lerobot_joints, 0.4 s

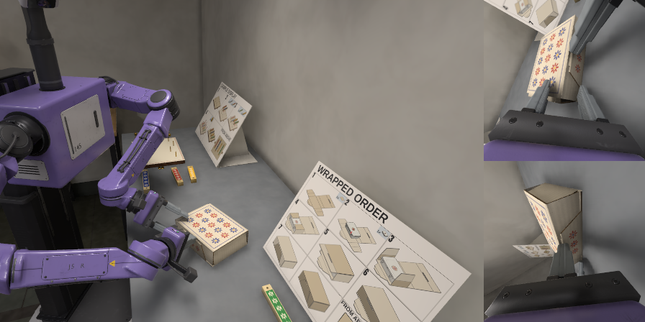R joints 36 71 125 101 123 54 4, 502 -209 53, 24 86 -44, -30 -36 -88, 0. L joints 93 -18 62 92 4 112 29, 450 -139 43, 85 7 -53, -42 -52 -75, 54. Torso joints 678. Base. Camera 696 -858 647, -8 88 -46, 99 11 3
{"right_j1.pos": 36.4, "right_j2.pos": 70.7, "right_j3.pos": 125.0, "right_j4.pos": 100.8, "right_j5.pos": 123.1, "right_j6.pos": 53.8, "right_j7.pos": 4.2, "right_grip.pos": 0, "left_j1.pos": 93.0, "left_j2.pos": -17.6, "left_j3.pos": 61.9, "left_j4.pos": 91.5, "left_j5.pos": 4.5, "left_j6.pos": 111.7, "left_j7.pos": 28.5, "left_grip.pos": 57, "t1.pos": 677.9, "forward.pos": 0.0, "left.pos": 0.0, "turn_left.pos": 0.0}

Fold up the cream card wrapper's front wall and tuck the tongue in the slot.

{"right_j1.pos": 39.1, "right_j2.pos": 72.3, "right_j3.pos": 123.8, "right_j4.pos": 101.5, "right_j5.pos": 119.5, "right_j6.pos": 56.2, "right_j7.pos": 8.3, "right_grip.pos": 1, "left_j1.pos": 93.9, "left_j2.pos": -15.4, "left_j3.pos": 65.0, "left_j4.pos": 93.3, "left_j5.pos": 7.2, "left_j6.pos": 111.2, "left_j7.pos": 27.4, "left_grip.pos": 73, "t1.pos": 676.6, "forward.pos": 0.0, "left.pos": 0.0, "turn_left.pos": 0.1}
